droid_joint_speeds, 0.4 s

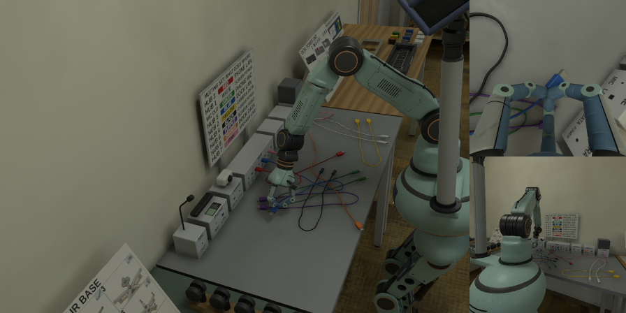R joints -17 41 109 60 22 -56, 464 240 852, 10 40 -91, 95 24 21, 1, tips 0 -10 132, 7 3 128, -6 6 132. Torso joints 303. Base. Camera -65 1486 1977, 40 -73 -55, -90 -42 -9

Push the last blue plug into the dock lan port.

[0.16, -0.39, 0.25, -0.06, -0.01, 0.17, 1.00, 0.000, 0.000, 0.000, 0.000, 0.000, 0.000, 0.000, 0.000, 0.000, 0.000, 0.000, 0.000, 0.000]
